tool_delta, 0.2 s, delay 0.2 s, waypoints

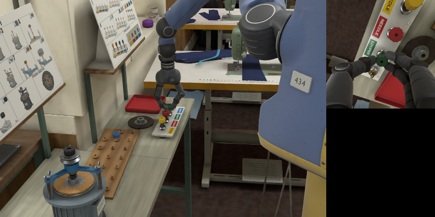R -6 857 1792, 0 100 0, -99 0 -15, 17, tips 0 -21 176, 15 19 177, -15 19 178. Base. Camera 936, -2 44 90, 100 4 0

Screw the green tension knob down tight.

R500501500500500534486t500523490i500484494m500481493 B500500500
